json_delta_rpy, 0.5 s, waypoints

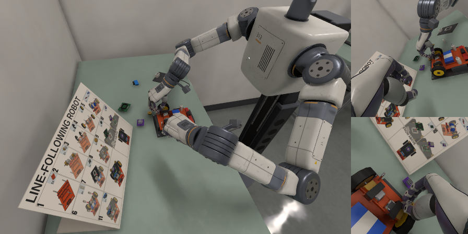R 554 -38 68, 1 -6 -100, 98 21 0, 5, tips 15 35 124, 24 53 125, 6 57 126, -10 42 56, -22 42 51. L 537 210 188, 13 -31 -94, -36 87 -34, 11, tips 15 -29 124, 15 -66 126, 6 -43 74, -10 -40 65, -21 -39 59. Base. Camera 646 549 657, -20 -65 -73, -97 25 4

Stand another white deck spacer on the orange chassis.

{"right": {"position": {"x": 0.1, "y": -0.1, "z": -0.2}, "grip": 0.34, "thumb": {"thumb_x": 0.1, "thumb_y": -15.6, "thumb_z": -0.3}, "index": {"index_x": 0.0, "index_y": 17.6, "index_z": -0.2}, "middle": {"middle_x": 0.1, "middle_y": 13.5, "middle_z": -1.0}, "ring": {"ring_x": 0.0, "ring_y": -3.0, "ring_z": 3.0}, "little": {"little_x": 1.0, "little_y": -3.0, "little_z": 3.0}}, "left": {"position": {"x": 0.2, "y": 0.0, "z": -0.1}, "thumb": {"thumb_x": 0.2, "thumb_y": -0.1, "thumb_z": 0.0}, "index": {"index_x": -0.1, "index_y": 0.3, "index_z": 0.0}, "middle": {"middle_x": -0.1, "middle_y": 0.0, "middle_z": 0.1}, "ring": {"ring_x": 0.0, "ring_y": 0.0, "ring_z": 0.2}, "little": {"little_x": 0.4, "little_y": -0.8, "little_z": -0.6}}, "base": {"forward": 0.0, "left": 0.1, "turn_left": 0.0}}
